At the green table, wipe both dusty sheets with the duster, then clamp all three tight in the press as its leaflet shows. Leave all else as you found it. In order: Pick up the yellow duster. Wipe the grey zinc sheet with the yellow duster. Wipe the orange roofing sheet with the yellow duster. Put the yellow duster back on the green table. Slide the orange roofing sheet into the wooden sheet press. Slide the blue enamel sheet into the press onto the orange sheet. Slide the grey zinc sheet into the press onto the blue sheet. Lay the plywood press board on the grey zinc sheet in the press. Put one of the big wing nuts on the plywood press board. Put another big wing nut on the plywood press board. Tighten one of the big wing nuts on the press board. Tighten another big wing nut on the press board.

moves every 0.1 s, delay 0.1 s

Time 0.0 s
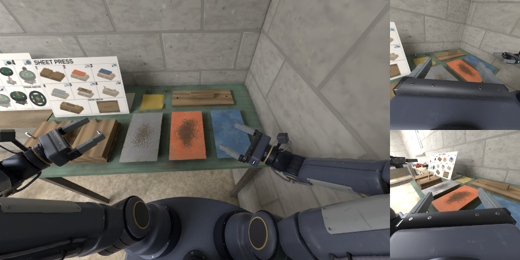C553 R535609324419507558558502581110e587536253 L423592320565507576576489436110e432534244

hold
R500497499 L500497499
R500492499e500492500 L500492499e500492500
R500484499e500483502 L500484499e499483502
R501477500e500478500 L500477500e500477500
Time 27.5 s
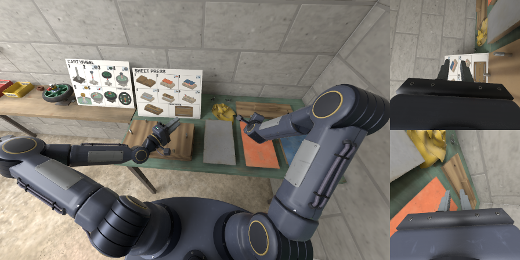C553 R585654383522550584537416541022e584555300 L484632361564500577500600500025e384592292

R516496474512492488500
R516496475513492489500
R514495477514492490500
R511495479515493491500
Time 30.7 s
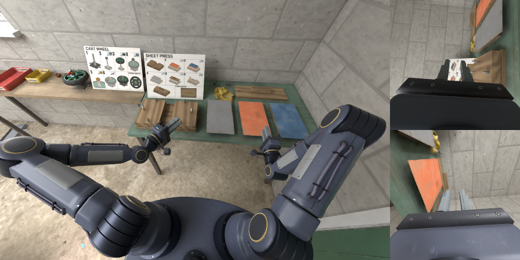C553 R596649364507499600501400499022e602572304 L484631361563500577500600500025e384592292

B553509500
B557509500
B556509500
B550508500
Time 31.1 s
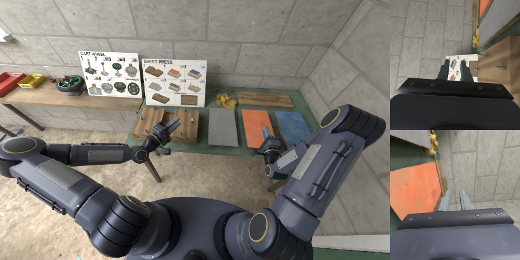C553 R595649363507500600501400500022e602572301 L484632361563500577500600500025e384592289

B540506500
B523503500
hold
hold
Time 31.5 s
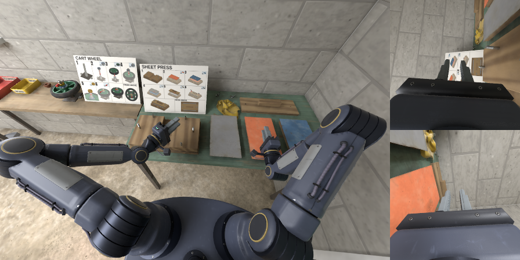C553 R595649362507500600501400500022e602572302 L484632360564500577500600500025e384591290

hold
hold
hold
hold
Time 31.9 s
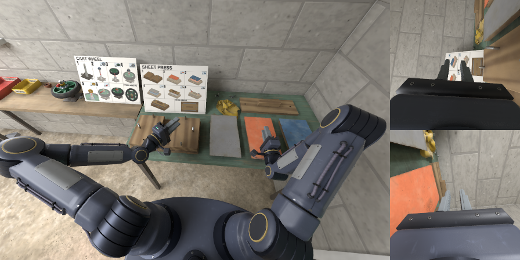C553 R595649363507500600501400500022e602572304 L484631361563500577500600500025e384591292

hold
R499498503497503506540
R498497509495505513540
R496496514494507516540
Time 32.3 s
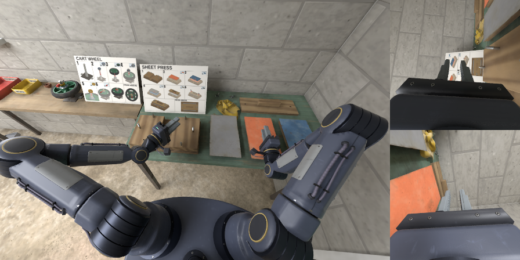C553 R595649364510503599506400502022e602571303 L484631361564500577500600500025e384592292

R494497518494507516540
R491497521494507516540
R490498522494507516538
R488499522494508516500
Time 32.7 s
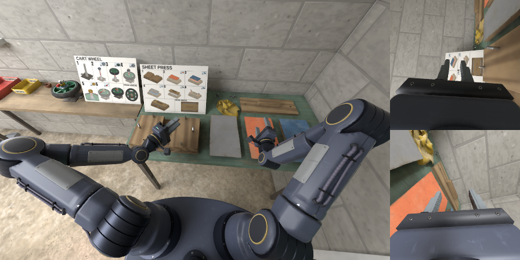C553 R592648372518514597530405509073e599565301 L484631361563500577500600500025e384592292

R488499524494508516500
R486499525494508517500
R487500526495507516500
R486501527495508516500
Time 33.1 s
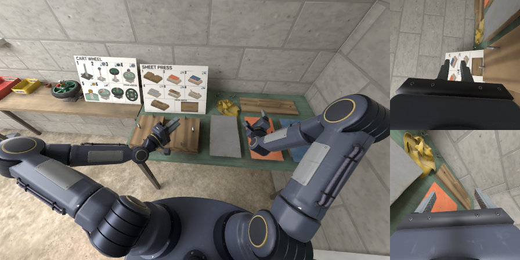C553 R587648383524528593553416512094e594562301 L484631361563500577500600500025e384592292

R486502527495508516500
R484503528496508516500
R485503528496508516500
R483504528496508516500e484505513
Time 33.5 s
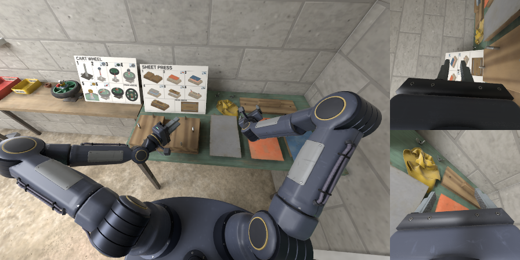C553 R581649395526539588572431509094e590562304 L484631361563500577500600500025e384591292

R484504528496508516500e484506513
R484506528496507517500e485509514
R484507529496507517500e486511515
R483508529496508517500e485514517
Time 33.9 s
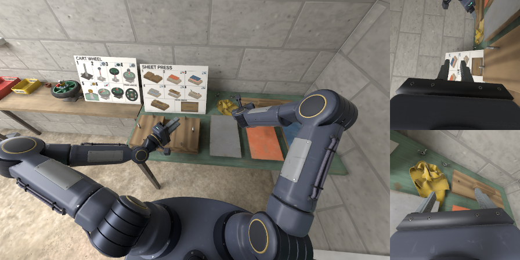C553 R574652407525551582587450504094e584565309 L484631361563500577500600500025e384591292

R483509528497508516500
R483512527497508516500
R484514527497508517500
R485516526498507517500
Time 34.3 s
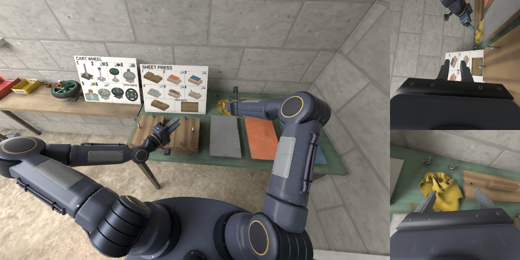C553 R567657419521560577596472495094e578571316 L484632361563500577500600500025e384592292

R487519523498507516500
R491522518498507516500
R493521514498507515500
R498514507499504509500
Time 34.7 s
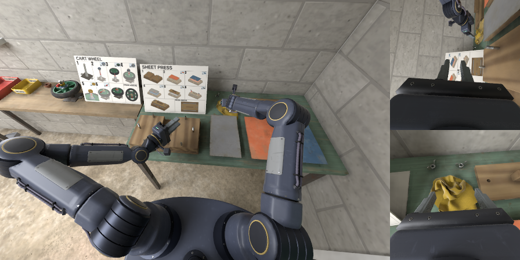C553 R561665429514567573599495486094e576583323 L484632361563500577500600500025e384591292

R499505502
hold
hold
R501508503
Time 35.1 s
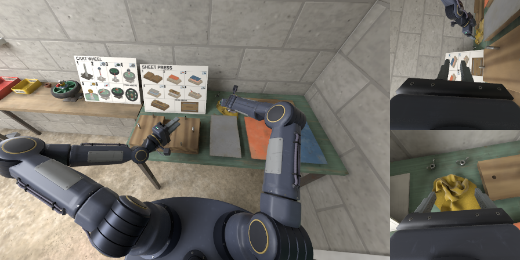C553 R561668430512568572599500484094e577587324 L484631361564500577500600500025e384591292

R502517508
R502522509
R502519507
R501513504501500500500
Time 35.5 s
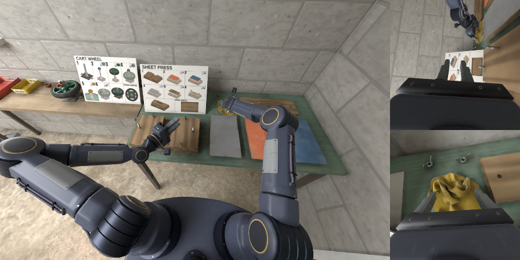C553 R561675433512569572599500484094e576594326 L484632361563500577500600500025e384592292

R501508502501500500460
R501503500501500500460
R500502499500500500460
hold
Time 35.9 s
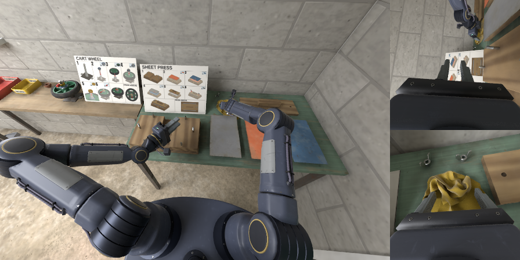C553 R562678435512568573599500484093e575598327 L484632361564500577500600500025e384592292

R500500499500500501490
R500500499500500501490
R501500498500500500490
R500500498500500500490
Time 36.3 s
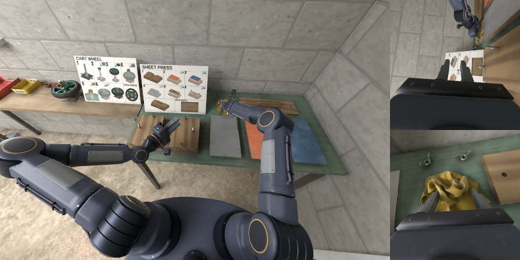C553 R562678435512568572599500484077e575598328 L484632361564500577500600500025e384592292

R500499499500500501490
R500499499500500501490
R501499499500500500490
R501499499500500500490
